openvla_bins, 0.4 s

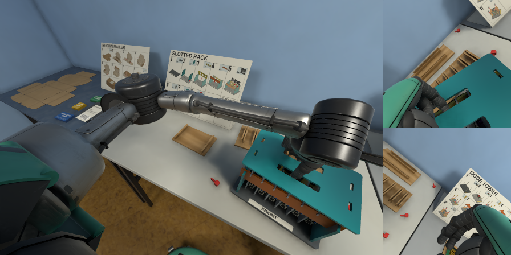R 474 72 114, 6 72 69, 45 -63 63, 12, tips 15 34 125, 24 60 126, 6 61 125, -10 40 66, -21 39 60. L 254 95 350, 7 72 69, -63 56 -53, 16, tips 16 -25 124, 15 -68 125, 6 -45 62, -10 -43 56, -22 -42 51. Base. Head 28 37. Camera 1290, -6 -72 -69

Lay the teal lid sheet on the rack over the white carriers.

128 128 128 128 128 128 32 128 128 128 128 128 128 128 128 128 128 128 128 128 128 128 127 133 133 112 132 122 4 127 128 128 128 128 128 128 128 128 128 128 128 128 128 128 128 128 128 128 128
